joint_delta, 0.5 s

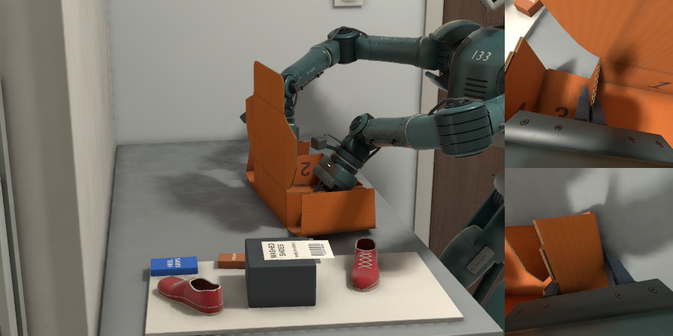R joints 92 43 -104 92 -83 66 -140, 513 -181 24, 7 21 -98, 12 -97 -20, 62. L joints 87 38 -104 115 -138 75 -88, 513 136 33, 62 5 -79, 7 -100 0, 2. Torso joints 331. Base. Camera 846 1620 600, -14 -94 -30, -99 15 -1

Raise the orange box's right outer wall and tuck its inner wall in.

R499502522505531501503516 L498499497498493500502498 B500500500
